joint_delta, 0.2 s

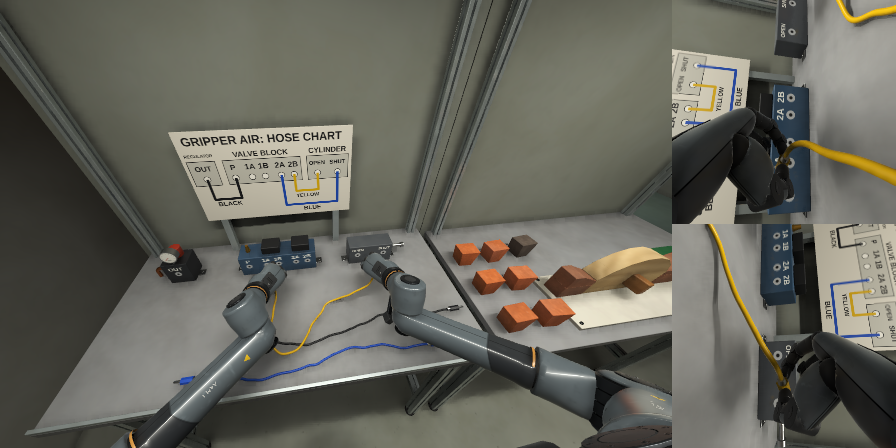R joints 9 54 -45 110 -23 -41 30, 581 -232 73, 59 -43 -69, 71 68 19, 3, tips 16 32 107, 25 57 110, 6 45 63, -14 43 56. L joints 10 30 -43 105 -23 -45 11, 595 120 73, 62 37 -69, -66 73 -19, 2, tips 15 -32 107, 25 -57 109, 6 -45 63, -14 -43 56. Torso joints 736. Base. Camera 134 -15 651, 76 -13 -64, -17 -99 0

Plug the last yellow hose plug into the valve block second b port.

R523545484502545590472497t504515493i499483488m500500500r500500500 L537528468509579543453498t504485494i499516489m500500500r500500500 B500500500
